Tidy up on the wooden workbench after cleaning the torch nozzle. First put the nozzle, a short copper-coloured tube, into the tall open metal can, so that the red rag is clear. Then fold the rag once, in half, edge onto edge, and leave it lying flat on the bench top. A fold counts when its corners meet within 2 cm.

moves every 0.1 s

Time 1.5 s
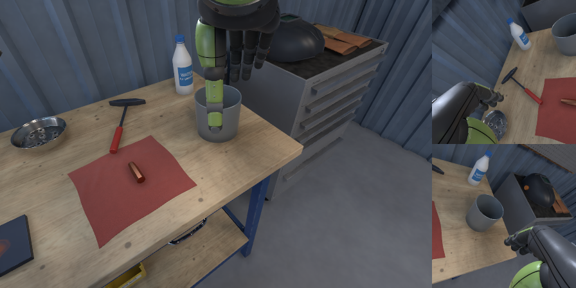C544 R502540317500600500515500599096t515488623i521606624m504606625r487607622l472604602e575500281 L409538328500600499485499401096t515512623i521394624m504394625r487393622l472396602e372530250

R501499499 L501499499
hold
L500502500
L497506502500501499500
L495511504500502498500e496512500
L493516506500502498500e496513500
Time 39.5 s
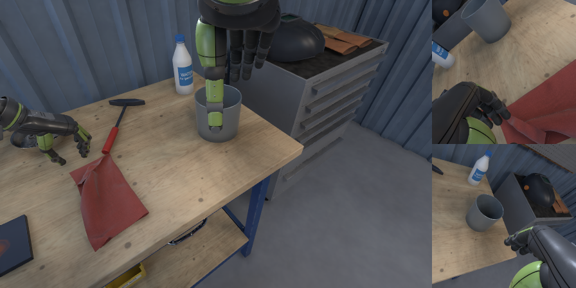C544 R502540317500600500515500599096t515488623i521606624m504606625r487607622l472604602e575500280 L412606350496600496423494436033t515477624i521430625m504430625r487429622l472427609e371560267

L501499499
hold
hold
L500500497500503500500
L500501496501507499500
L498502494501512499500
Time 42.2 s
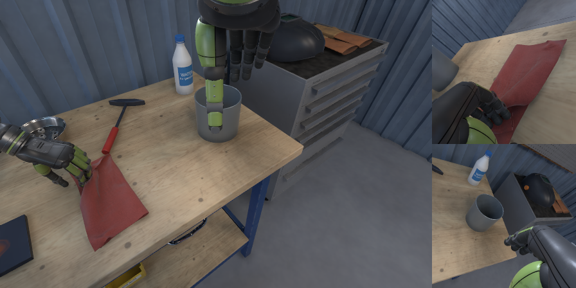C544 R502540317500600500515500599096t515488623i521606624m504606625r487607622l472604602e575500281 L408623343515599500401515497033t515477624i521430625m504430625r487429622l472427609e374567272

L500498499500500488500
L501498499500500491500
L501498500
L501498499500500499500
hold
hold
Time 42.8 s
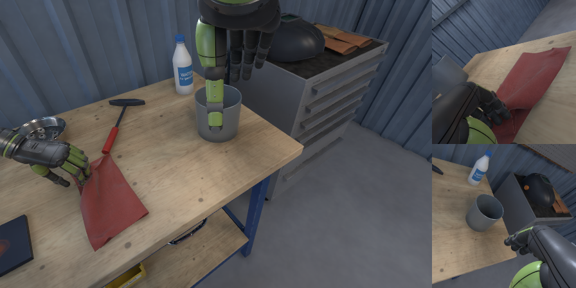C544 R502540317500600500515500599096t515488623i521606624m504606625r487607622l472604602e575500280 L408622343526597500403526497033t515477624i521430625m504430625r487429622l472427609e374569273

L500495499501500500500
L501490499
L504488498
L506490498
L504494498
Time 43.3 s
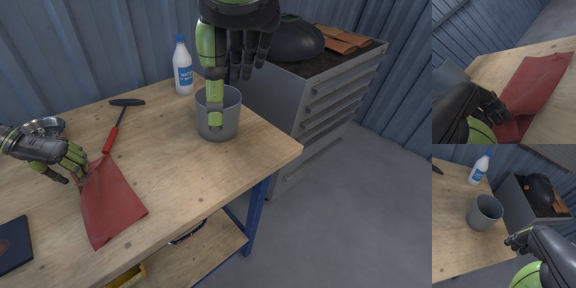C544 R502540317500600500515500599096t515488623i521606624m504606625r487607622l472604602e575500281 L409618343526597501403526497033t515477624i521430625m504430625r487429622l472427609e374567272

hold
hold
hold
L500499500500501504500
L500500500500501509500
L500502499500502513500
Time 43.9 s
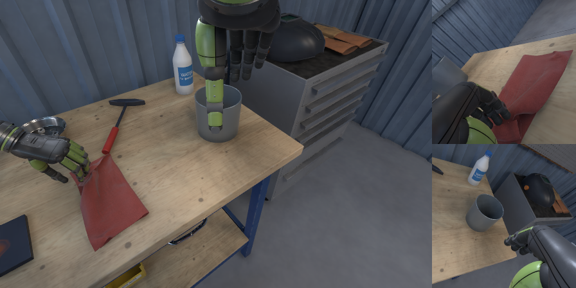C544 R502540317500600500515500599096t515488623i521606624m504606625r487607622l472604602e575500281 L409618343519598501402519498033t515477624i521430625m504430625r487429622l472427609e374567272

L499505499500503516500
L500507500500504516500
L501508501500504513500
L499505501501506507500
L496502501501509503500
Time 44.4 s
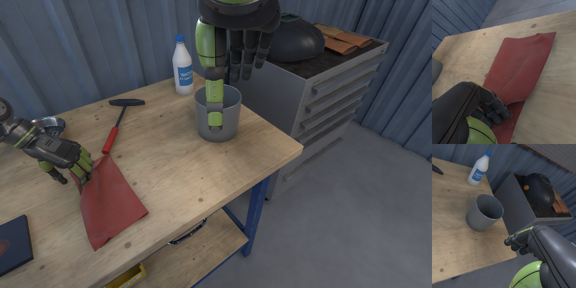C544 R502540317500600500515500599096t515488623i521606624m504606625r487607622l472604602e575500280 L407623343496600501400496506033t515477624i521430625m504430625r487429622l472427609e375568275

L494500502500510501500
L494499503500509500500
L496498502500508500500
L497498501500506500500
L499498500500503500500
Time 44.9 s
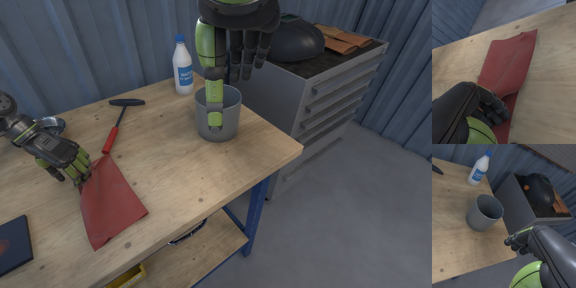C544 R502540317500600500515500599096t515488623i521606624m504606625r487607622l472604602e575500280 L404623345495600501403495522033t515477624i521430625m504430625r487429622l472427609e378570280

hold
hold
L504499498500499500500
L508499497500498500500
L511498497500496500500
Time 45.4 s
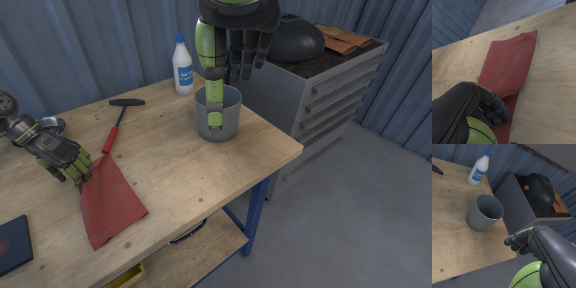C544 R502540317500600500515500599096t515488623i521606624m504606625r487607622l472604602e575500280 L406623345495600501402495521033t515477624i521430625m504430625r487429622l472427609e378570280

L512498496500496500500
L512499496501496500500
L512499497500497500500
L510499498500498500500
L507499498
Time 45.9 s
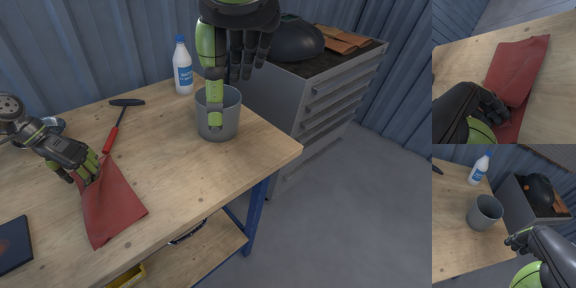C544 R502540317500600500515500599096t515488623i521606624m504606625r487607622l472604602e575500281 L411623344495600501401495515033t515477624i521430625m504430625r487429622l472427609e377570278

L503499498500499500500
hold
hold
L500500498500500496500t500495500i500504500m500505500r500505500l500505500
L500501497499500491500
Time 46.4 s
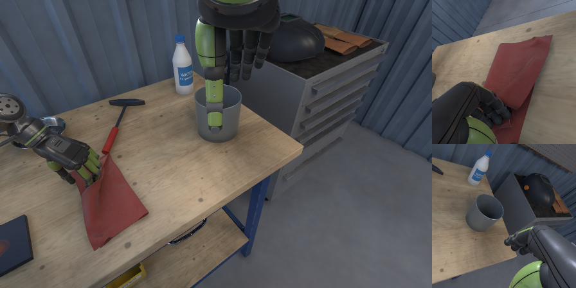C544 R502540317500600500515500599096t515488623i521606624m504606625r487607622l472604602e575500280 L412623343498600501401498514031t515476624i521430625m504430625r487430622l472428609e376570278

L500501498499500491500i500505500m500505500r500505500l500505500
L502500498499500494500t500496500i500505500m500505500r500505500l500505500
L504499498499500497500t500496500i500505500m500505500r500505500l500505500
L504498498t500496500i500505500m500505500r500505500l500505500
L504498499t500496500i500505500m500505500r500505500l500505500
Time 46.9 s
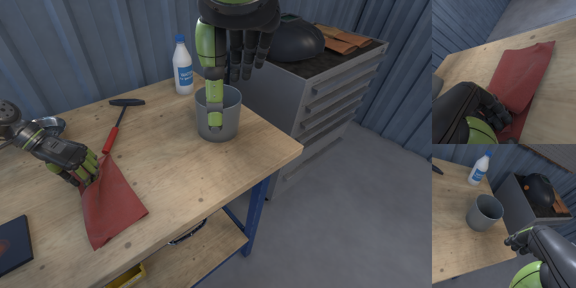C544 R502540317500600500515500599096t515488623i521606624m504606625r487607622l472604602e575500280 L413624343508600499401508514016t515469624i521438625m504439625r487438622l472436609e377571278

L504499499t500496500i500505500m500505500r500505500l500505500
L504499498t500496500i500505500m500505500r500505500l500505500
L504499498t500496500i500505500m500505500r500505500l501505500
Lt500496500i500505500m500505500r500505500l501505500
L501498499t500496500i500505500m500505500r500505500l500505500
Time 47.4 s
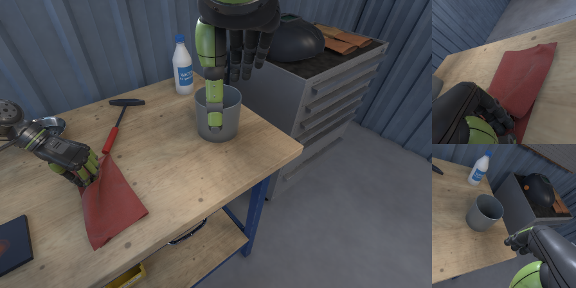C544 R502540317500600500515500599096t515488623i521606624m504606625r487607622l472604602e575500280 L415624343508600499401508514003t515464624i521445626m504446625r487446622l473444609e377571278

L499496499t500496500i500506500m500505500r500505500l500505500
L497493500t499495500i500506499m500506500r500505500l500505500
L495490501t499495500i500505499r500504500l500504500
L494488501t500494500
L495489500t500493500
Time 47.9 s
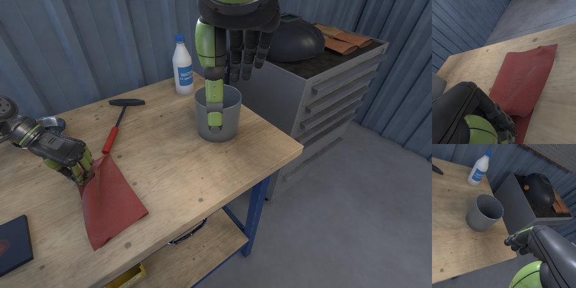C544 R502540317500600500515500599096t515488623i521606624m504606625r487607622l472604602e575500280 L412620343508600499401508514000t515460625i521450626m504453626r487452622l472451609e377570278

L496491500t500492499
Lt502481492i499511496m501505497
Lt501497498i499500500m501497499r500496500l500496500
Li499500500
hold
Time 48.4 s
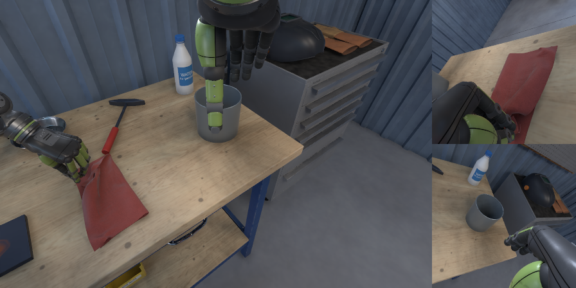C544 R502540317500600500515500599096t515488623i521606624m504606625r487607622l472604602e575500280 L411618344508600499401508514000t515458625i521449626m504450625r487450622l472448609e377570278

Lt502479491i499511495m500504497
hold
Lt502483493i499509496m500504498
L501498499t502489496i498507497m500503499
Lt501498499i499503499m500501500
Lt501499499i500503499m500501500
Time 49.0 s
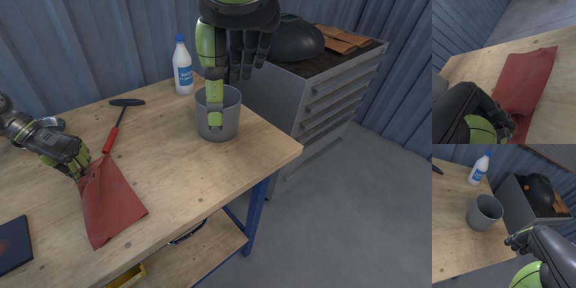C544 R502540317500600500515500599096t515488623i521606624m504606625r487607622l472604602e575500280 L411618344508600499401508514000t514456624i521448626m504450625r487449622l472447609e377570278

Li500503499
hold
Lt500496499
L501495500t500499499i499500500m500498500r500498500l500498500
L502490504t500510501i501490501m500490501r500490501l497489501
L505488511501502502500t500522501i501478501m499479501r500479501l500479501e507498514
L508491519502504505500t500525501i500477500m500477501r500477500
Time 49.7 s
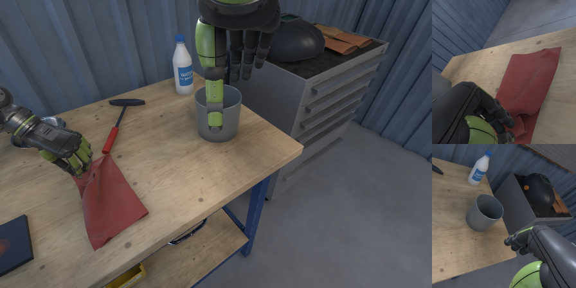C544 R502540317500600500515500599096t515488623i521606624m504606625r487607622l472604602e575500281 L412615347507600499401507515010t514465624i522440627m503441626r487440623l470437610e378569281

L510496523502505507500t500518500i499483499m501483500l501487500
L511501523501505508500m501491499l501492499
L508507518501504507500l501495499
L505514509t501500500i500500499
L501516502501501501500t501500500
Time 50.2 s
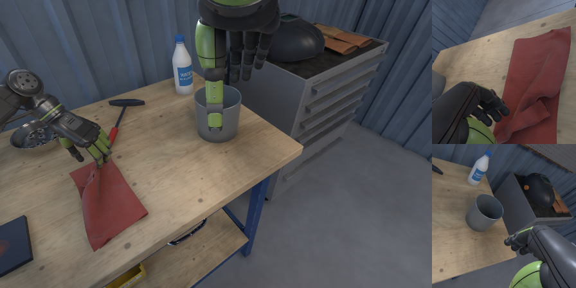C544 R502541316500600500515500599096t515488623i521606624m504606625r487607622l472604602e574500280 L415618357496600501403495523045t514483624i521423626m504424625r487423622l472422609e386572292

L497513499
L493508499
L491503499
L491500499
L490498499
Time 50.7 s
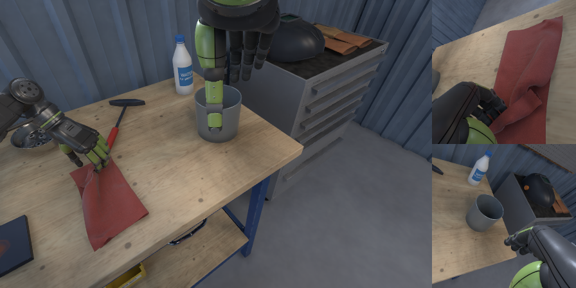C544 R502541316500600500515500599096t515488623i521606624m504606625r487607622l472604602e575500280 L412623357496600502403495523044t515483624i521424625m504424625r487423622l472421609e386573292

L490498499
L492498498
L495498498
hold
hold
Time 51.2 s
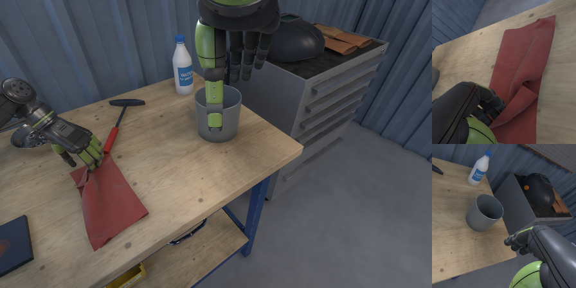C544 R502541316500600500515500599096t515488623i521606624m504606625r487607622l472604602e575500280 L408623357496600502403495523044t515483624i521424625m504424625r487423622l472421609e386573292

hold
L500499496500499501500
L498499493500498501500
L496499491500498500500
L496498490500498499500
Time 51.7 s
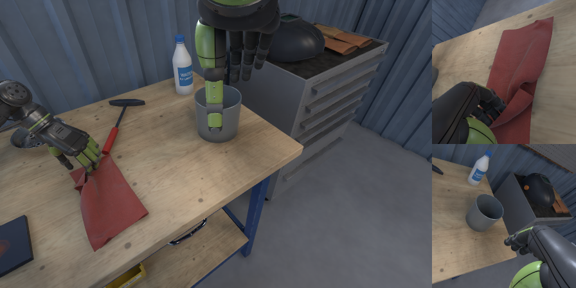C544 R502541316500600500515500599096t515488623i521606624m504606625r487607622l472604602e575500280 L406623355495600501402495521044t515483624i521424625m504424625r487423622l472421609e384572290

L496498489500497499500
L497499488500497499500
L497499488500498499500
L497499488500498499500
L498499489500498498500
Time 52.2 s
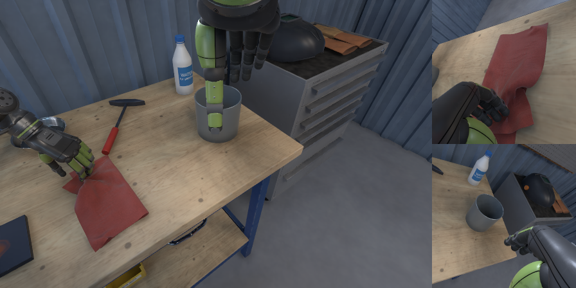C544 R502541316500600500515500599096t515488623i521606624m504606625r487607622l472604602e575500280 L404623349497600501401497516044t515483624i521424625m504424625r487423622l472421609e380571283

L498500489500499498500i500500501
L498499490500499498500
L499499491499499498500
hold
hold
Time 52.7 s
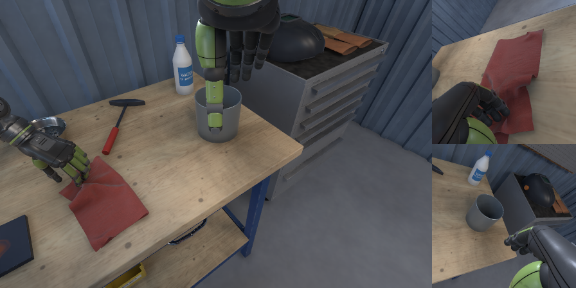C544 R502541317500600500515500599096t515488623i521606624m504606625r487607622l472604602e575500281 L403623345500600500401500515044t515483624i521424626m504424625r487423622l472421609e377570279

L501499499
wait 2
L501499501500501500500
L501499504500503500500
L502498507501505500500
L502498508501505500500
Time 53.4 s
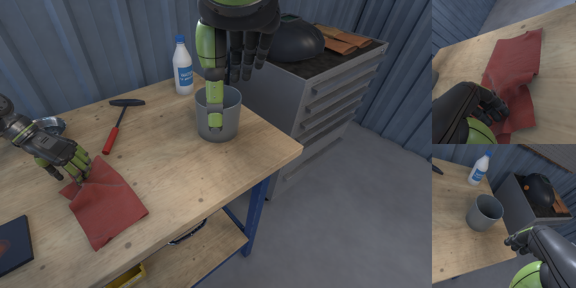C544 R502541317500600500515500599096t515488623i521606624m504606625r487607622l472604602e575500281 L404624347500600500402500519044t515483624i521424626m504424625r487423622l472421609e379572282

L502499508500505500500
L502499508500506501500
L502498506500505501500
L502498504500503500500
L501499502500502500500
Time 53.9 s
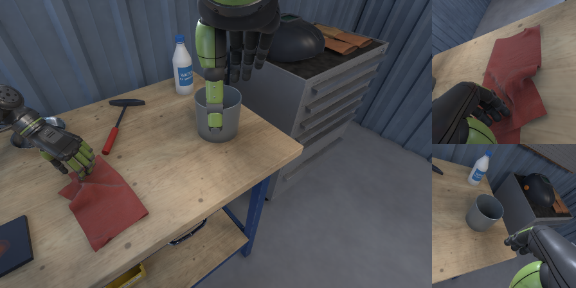C544 R502541316500600500515500599096t515488623i521606624m504606625r487607622l472604602e575500280 L404623352500600500404500527044t515483624i521424626m504424625r487423622l472421609e383573288

hold
hold
hold
L501490499500495501500
L501482498500490501500e492491493
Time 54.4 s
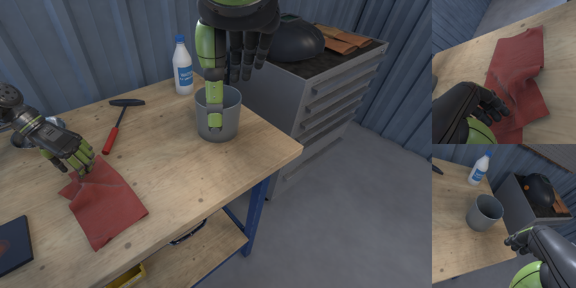C544 R502541316500600500515500599096t515488623i521606624m504606625r487607622l472604602e575500280 L404621352499600500403499523044t515483624i521424626m504424625r487423622l472421609e383573288

L501476495500484502500e486486484
L500476491500480503500
L499482485500478503500
L498491481499477502500
L498496478499477502500
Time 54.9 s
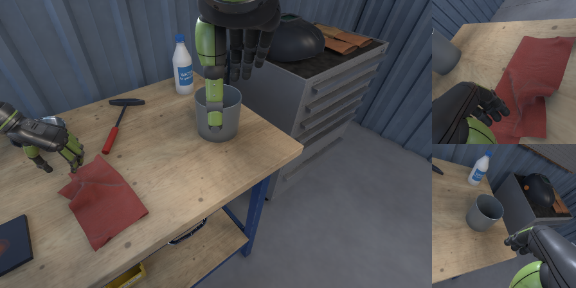C544 R502540316500600500515500599096t515488623i521606624m504606625r487607622l472604602e575500280 L403613345495600498401494484044t515483624i521424626m504424625r487423622l472421609e374565274

L498498477499477503500
L498498477499477503500
L497499478500478502500
L497504479500478502500
L498509480499479503500
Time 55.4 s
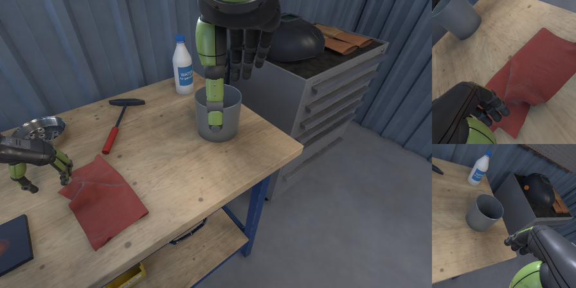C544 R502540317500600500515500599096t515488623i521606624m504606625r487607622l472604602e575500281 L401614334491599493418489445044t515483624i521424626m504424625r487423622l472421609e368553255

L499512487499484502500
L500514495500490501500
L501515499500495501500
L501514500500496501500
L501510499500497500500
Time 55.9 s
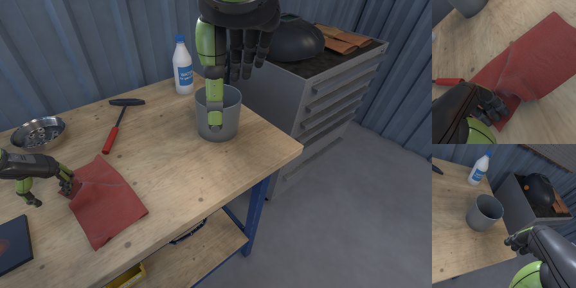C544 R502540317500600500515500599096t515488623i521606624m504606625r487607622l472604602e575500281 L401622331490599491428487432044t515483624i521424626m504424625r487423622l473421609e368550251

L501506499500498500500
L499503501500500500500
L498500503500502500500
L496500505500503501500
L496500506500503501500
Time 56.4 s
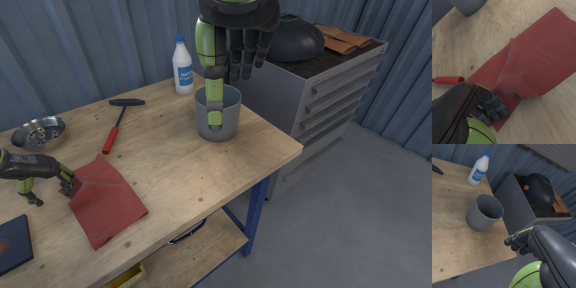C544 R502540317500600500515500599096t515488623i521606624m504606625r487607622l472604602e575500281 L399623333490599491426487434044t515483624i521425626m504424625r487423622l473421609e368551253

L495500507500503500500i499499499
L495500507500503500500
L495500506500504501500i499498500
L496499506500504501500
L496499506500503500500
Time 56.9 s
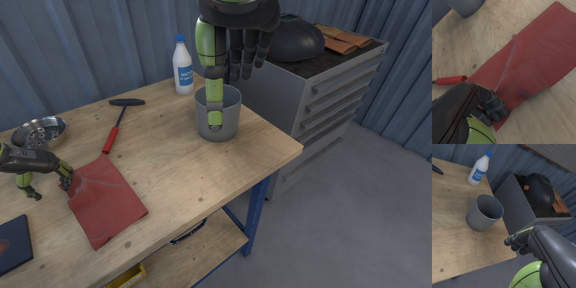C544 R502540317500600500515500599096t515488623i521606624m504606625r487607622l472604602e575500281 L397623337489599492422487439044t515483624i520424625m504424625r487423622l473421609e369554257

L496500507500503500500i500499500
L495500507500503501500
L495499506500503501500
L496499505500503501500
L497500504500503500500
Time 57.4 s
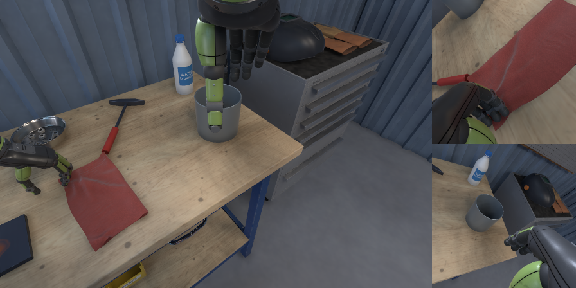C544 R502540317500600500515500599096t515488623i521606624m504606625r487607622l472604602e575500281 L394623341489599492419487443044t515483624i521424625m504424625r487423622l473421609e369557260

L499499502i501499501
L500499500m500500501
hold
hold
L500496499
L500493499500499501500
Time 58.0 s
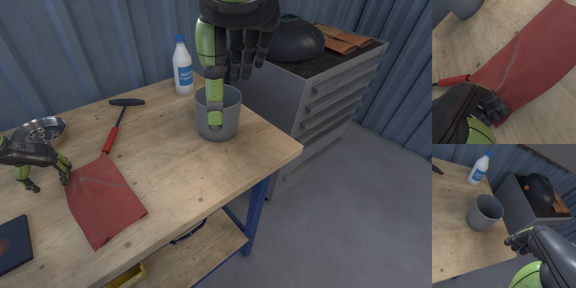C544 R502540317500600500515500599096t515488623i521606624m504606625r487607622l472604602e575500281 L393623341489599493418487444044t515483624i521423626m504424626r487423622l473421609e369558261

L498494499500497501500
L496498499500495501500i500501499m500500499
L497503499500496501500
L500506499
L503504500
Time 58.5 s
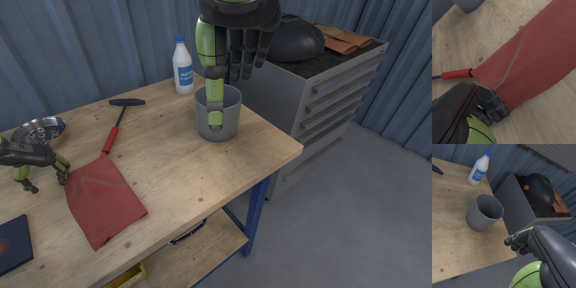C544 R502540317500600500515500599096t515488623i521606624m504606625r487607622l472604602e575500281 L392624342488599492422486439043t515483624i522425625m504424625r487423622l473421609e369557260

L503501501
L504500503i499498501
L505500503m500499501
L504500503i499496501
L504501503
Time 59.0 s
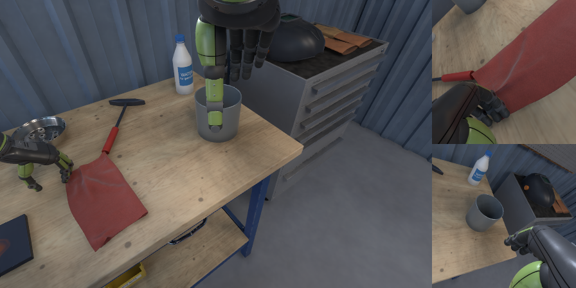C544 R502540317500600500515500599096t515488623i521606624m504606625r487607622l472604602e575500281 L394623344488599492422486439043t515483624i520426625m504424625r487423622l473421609e370559262

Li500495501
hold
Li501495501
Li501495500m500499500
Li501494500
hold
Lm499499500
hold
L501500498
L501497498i500496501
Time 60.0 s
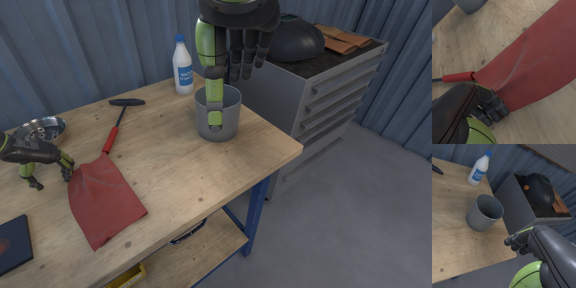C544 R502540317500600500515500599096t515488623i521606624m504606625r487607622l472604602e575500281 L394623344489599492422486439045t515483624i521423625m503423625r487423622l473421609e370559263

L501494499m501500500
L502489500
L504486501i500503500
L505488502i500504499
L505491502
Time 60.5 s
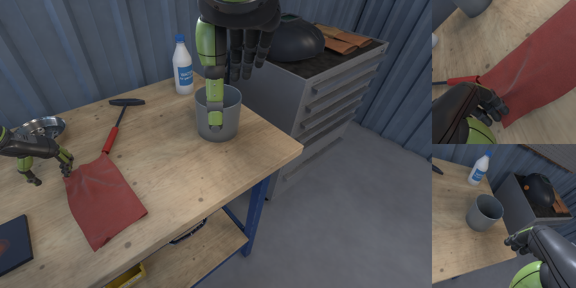C544 R502540317500600500515500599096t515488623i521606624m504606625r487607622l472604602e575500281 L395619345488599492422486439045t515483624i521422626m504423625r487423622l473421609e370559263

L503495501
hold
hold
L498502497499501500500
L496506496499502499500
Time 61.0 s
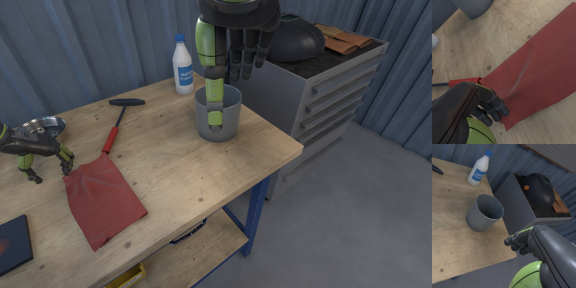C544 R502540317500600500515500599096t515488623i521606624m504606625r487607622l472604602e575500281 L395618345488599491421485440045t515483624i521423625m504423625r487423622l473421609e370559263

L495509496500503499500
L495510496500503500500
L498507497
L500505499
L502502500
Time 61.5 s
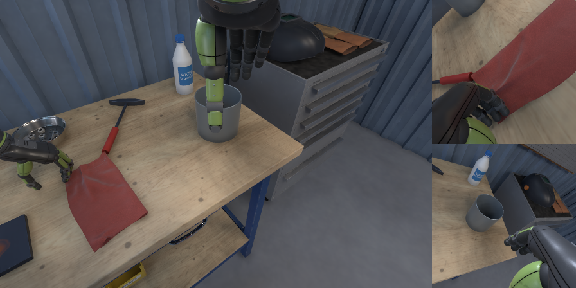C544 R502540317500600500515500599096t515488623i521606624m504606625r487607622l472604602e575500281 L393623344489599491419486443044t515483624i521423625m504423625r487423622l473421609e370560263

L503500501
L503499502
L502499502
L502499502i500499501
L502499502
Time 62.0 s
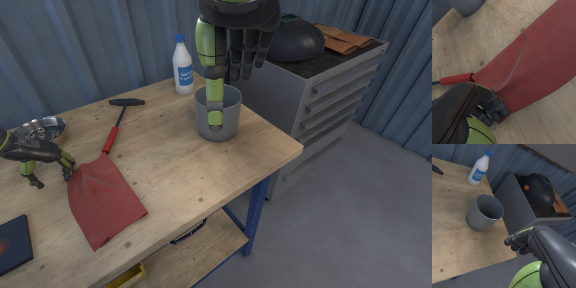C544 R502540317500600500515500599096t515488623i521606624m504606625r487607622l472604602e575500281 L394623345489599491419486443044t515483624i521424625m504424625r487423622l473421609e370561265

Lm499500501
hold
L501500499
Li500498500
Lm500499500
hold
Li500498500
Li500497500m501499500
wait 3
Lm500499500
hold
hold
L501496499i499498500m499499500
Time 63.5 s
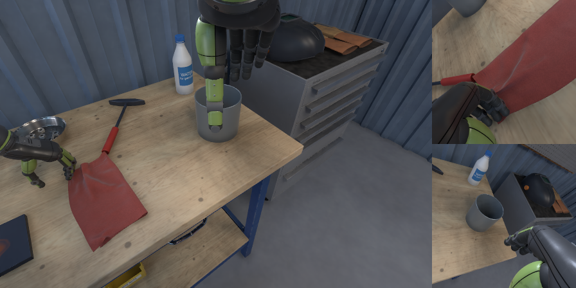C544 R502540317500600500515500599096t515488623i521606624m504606625r487607622l472604602e575500281 L394623346489599491419486443044t515483624i521424625m505424625r487423622l473421609e371561265

L501492499
L501486499i499500500
L501483498i501502500m500501500
L501485498i501502500
L501489498
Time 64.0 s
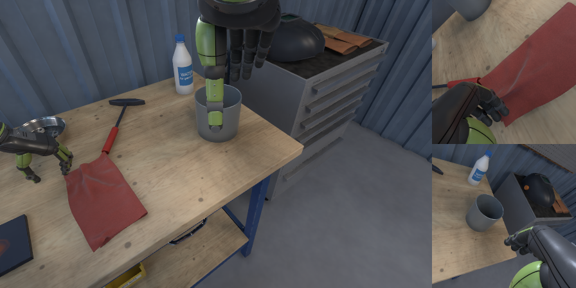C544 R502540317500600500515500599096t515488623i521606624m504606625r487607622l472604602e575500281 L394617345488599491419486443044t515483624i521423625m504423625r487423622l473421609e370560264

L501493499
hold
hold
hold
L509498505502500498500
